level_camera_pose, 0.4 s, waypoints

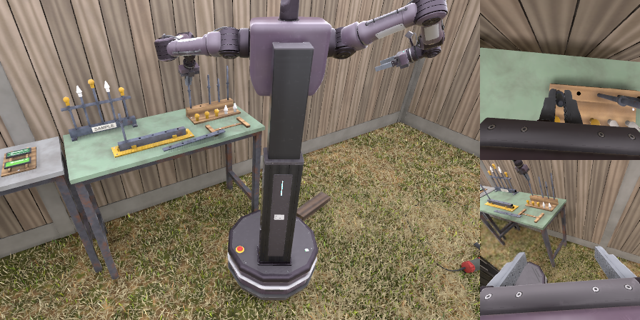R 671 431 1443, -74 50 46, 53 0 85, 110. L -310 617 1734, -18 92 33, 87 0 49, 11. Base. Camera 1615, 0 56 83, 100 0 0
R668608611426550546553500585110 L423654684482592533587500549011 B500500500

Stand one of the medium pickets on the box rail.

L422638681481593533586500551000
